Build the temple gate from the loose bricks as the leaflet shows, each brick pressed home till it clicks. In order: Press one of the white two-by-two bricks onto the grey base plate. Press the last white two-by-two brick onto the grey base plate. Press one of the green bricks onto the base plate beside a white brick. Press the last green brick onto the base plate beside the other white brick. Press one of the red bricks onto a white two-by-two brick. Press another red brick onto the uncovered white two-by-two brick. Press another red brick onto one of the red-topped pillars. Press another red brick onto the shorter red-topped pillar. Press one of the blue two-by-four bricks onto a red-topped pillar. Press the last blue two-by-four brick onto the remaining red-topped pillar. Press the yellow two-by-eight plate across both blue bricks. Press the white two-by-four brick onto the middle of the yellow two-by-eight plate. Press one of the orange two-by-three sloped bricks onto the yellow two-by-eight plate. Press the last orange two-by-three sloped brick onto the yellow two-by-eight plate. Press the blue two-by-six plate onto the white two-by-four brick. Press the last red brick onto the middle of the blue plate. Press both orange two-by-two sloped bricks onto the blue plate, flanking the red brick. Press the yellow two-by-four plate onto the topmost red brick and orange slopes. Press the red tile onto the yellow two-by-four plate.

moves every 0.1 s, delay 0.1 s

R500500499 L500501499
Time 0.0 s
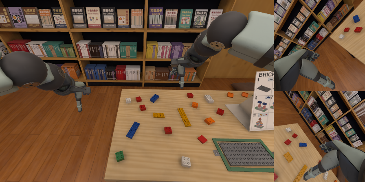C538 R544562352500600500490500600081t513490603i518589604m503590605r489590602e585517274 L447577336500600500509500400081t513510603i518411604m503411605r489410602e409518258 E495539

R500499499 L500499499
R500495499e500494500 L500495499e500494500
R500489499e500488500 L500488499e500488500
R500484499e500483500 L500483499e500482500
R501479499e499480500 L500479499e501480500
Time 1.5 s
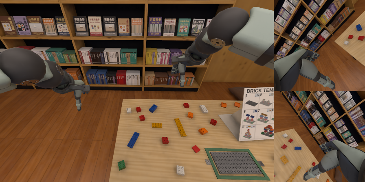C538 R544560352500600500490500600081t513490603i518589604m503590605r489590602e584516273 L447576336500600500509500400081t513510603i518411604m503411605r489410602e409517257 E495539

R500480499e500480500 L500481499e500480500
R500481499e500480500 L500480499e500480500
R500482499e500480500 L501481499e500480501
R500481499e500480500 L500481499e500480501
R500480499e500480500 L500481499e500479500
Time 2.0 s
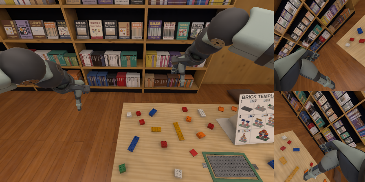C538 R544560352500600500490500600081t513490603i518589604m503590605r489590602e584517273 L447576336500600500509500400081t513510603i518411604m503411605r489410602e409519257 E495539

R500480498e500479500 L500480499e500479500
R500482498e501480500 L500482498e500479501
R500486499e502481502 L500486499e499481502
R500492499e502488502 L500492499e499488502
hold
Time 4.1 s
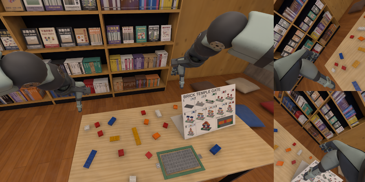C538 R544562352500600500490500600081t513490603i518589604m503590605r489590602e585517274 L447578336500600500509500400081t513510603i518411604m503411605r489410602e409518258 E495539

B504439451
B504444454
B504449459
B504457465
B504465472
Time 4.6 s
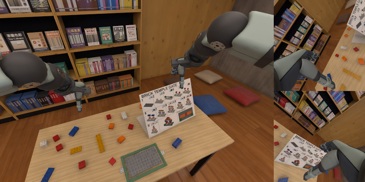C538 R544562352500600500490500600081t513490603i518589604m503590605r489590602e584517273 L447577336500600500509500400081t513510603i518411604m503411605r489410602e408518257 E495539

B503475480
B502485488
hold
hold
hold
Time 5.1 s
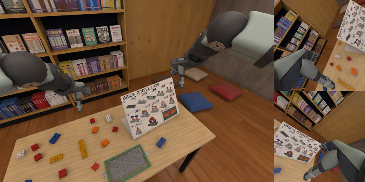C538 R544562352500600500490500600081t513490603i518589604m503590605r489590602e584517274 L446577336500600500509500400081t513510603i518411604m503411605r489410602e408518257 E495539

hold
hold
hold
R500500499
hold
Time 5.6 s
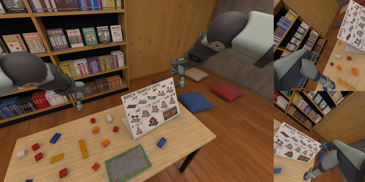C538 R544562352500600500490500600081t513490603i518589604m503590605r489590602e584517274 L447577336500600500509500400081t513510603i518411604m503411605r489410602e409518258 E495539

hold
hold
E501504
E505524
E511552
E516577
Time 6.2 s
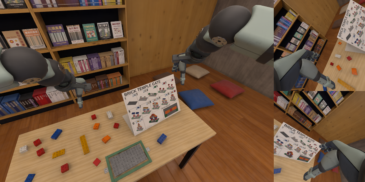C541 R545560353500600500491500600081t513490603i518589604m503590605r489590602e585515274 L448576337500600500508500400081t513510603i518411604m503411605r489410602e409517260 E496542

E518584
E514567
hold
hold
hold
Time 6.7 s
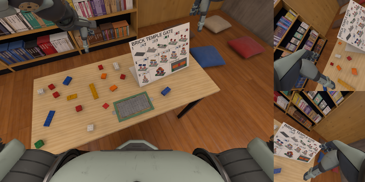C561 R555554356500600500499500600081t513490603i518589604m503590605r489590602e588509274 L456570348500600500500500400081t513510603i518411604m503411605r489410602e412510273 E500561

hold
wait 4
Li501500500r500507501
Lm501500500r500532497
Li502500500r501553476
Lm502500500r502547460
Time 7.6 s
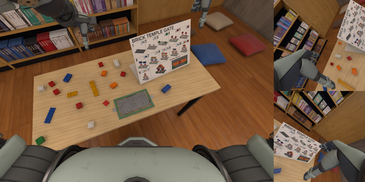C562 R555554356500600500499500600081t513490603i518589604m503590605r489590602e588509274 L457569349500600500500500400081t513510603i519411604m504411605r489430602e412510274 E500562

Lr501524458
hold
Lr501499491
Lr501500497
R504504496t500503501i500497501m500497500r500497500 L495504499t500497501i500506501m500503500
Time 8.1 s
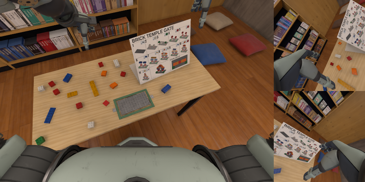C562 R555554356500600500499500600081t513490603i518589604m503590605r489590602e588509274 L457569349500600500500500400081t513511603i520411604m505411605r491466557e412510274 E500562

R510511492t500507501i500493501m500493500r500493500 L486511498t500493501i500510501m500507500
R518520487500501500500t500510501i500490501m500490500r500490500 L475519498500499500500t500490501i500512501m500510500
R526528482500502500500t500511500i500490500m500489500r500489500 L465526498500497500500t500489500i500511500m500511500
R531534478500503500500t500511500i500490500m500489500r500489500 L459531498500495500500t500489500i500510500m500511500
R533536476500504500500t500511500i500490500m500489500r500489500 L457534497500494500500t500489500i500504500m500511500
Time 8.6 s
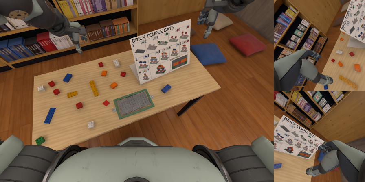C562 R564563350500600500501500600064t513501605i518577605m503578605r490578602e597512271 L444578348500600500503500400063t513499604i520426606m505422605r492466556e405515272 E500562

R534536476500504500500t500504500i500498500m500499500r500494500 L456534497500494500500t500494500i500504500m500505500
R534536477500503500500t501514499i500493499m500496499r500495500 L455534497500494500500t500495500i500503500m500505500
R534537477500503500500t500502500i500499500m500498500r500499500 L455533498500494500500t500496500i500502500m500502500r500500499e476528491
R534537477500504500500t500503500i500498500m500498500r500498500 L456533498500494501500t500486499i500506500m500507499r500500498e478529492
R534536476499504500500t500512498i500492500m500494500 L456534498500494501500t500499500i500501500m500501500r499500500e480527490
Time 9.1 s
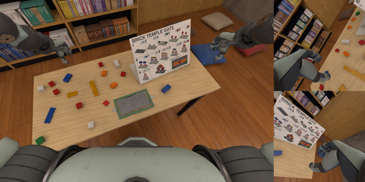C562 R582583338500600501507499600044t513513604i518569605m503570605r490569602e615527260 L420596348501600500514500401045t513489604i520431606m505431605r492466555e391528268 E500562

R534536476499503500500t500498500i500498500m500498500e525548479 L456533498500494500500
R533537476500503499500e523561479 L455533497500494500500r500500501
R533538477500503499500e517565478 L455533498501494500500
R533537477499503500500i500502500e510562476 L456534498501494500500
R531535478499503500500e504553473 L456534498500494501500
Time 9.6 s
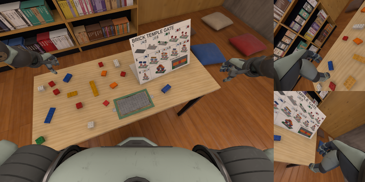C562 R598600328500600500513500599042t513512604i518567605m503568605r490568602e628556248 L398612348501600500524500403044t513489604i520433606m505432605r492466556e381542262 E500562

R527530480500503500500e499538473 L455533498500494501500
R521523484e498523476 L455533498500494500500
R512513491 L455533498501494500500
R505506496 L455534498500494500500
L455533498500494500500
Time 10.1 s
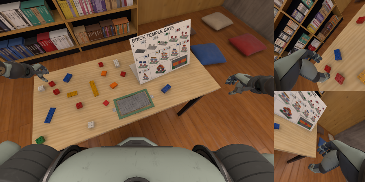C561 R610614319499600500516500599044t513511604i518567605m503568605r490568602e628575236 L372631347500600500536500407044t513489604i520432606m505432605r492466556e378552261 E500562

L455532498501494501500
L456532498501494501500
L458532498500495500500
L466529499500497500500
L478523499
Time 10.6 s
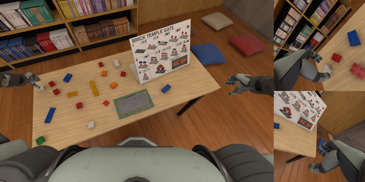C562 R610614319500600500516500599044t513511604i518567605m503568605r490568602e628575235 L348649346501600499545499411044t513489604i520432606m505432605r492466556e381559270 E500562

L489515499
L496507499
hold
hold
L500500499
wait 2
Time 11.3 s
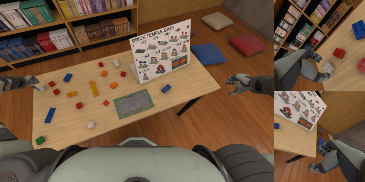C562 R610614319500600500516500599044t513511604i518567605m503568605r490568602e628575235 L344654346500600500545499411044t513489604i520432606m505432605r492466556e383565274 E500562

hold
hold
hold
R501501499
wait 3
L497507501501497500500
L494513503501495501500
R500501499 L494518503501496501500
L496519502
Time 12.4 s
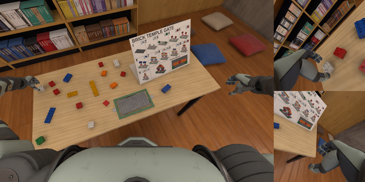C562 R611614319500600500516500599044t513511604i518567605m503568605r490568602e628575235 L343657347500600500548500413044t513489604i520432606m505432605r492466556e384567276 E500562

L498516500500499500500
L499511499
L500506500
R500501499
hold
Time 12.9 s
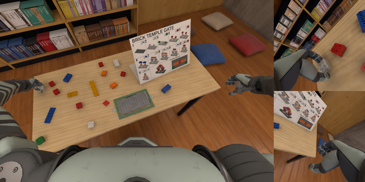C562 R611614319500600500516500599044t513511604i518567605m503568605r490568602e628575235 L342664348500600500550500414044t513489604i520432606m505432605r492466556e387574279 E500562

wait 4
L500501498
hold
hold
hold
Lt500496500i500504500m500504500
Lt500492500i500507500m500507500
Lt500489500i500510500m500510500
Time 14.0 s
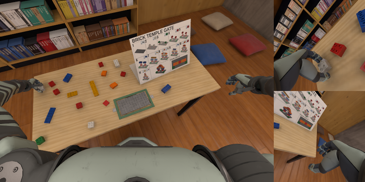C562 R610614319500600500516500599044t513511604i518567605m503568605r490568602e628575235 L342664347500600500550500414043t513489605i520433606m505433605r492466556e387574279 E500562

Lt500488500i500511500m500511500
Lt500498500i500502500m500502500
Lt501489497i499505498m500504498r500500498
Lt502479493i499509497m499508496
Lt502475491i499511496m499511495r500500497
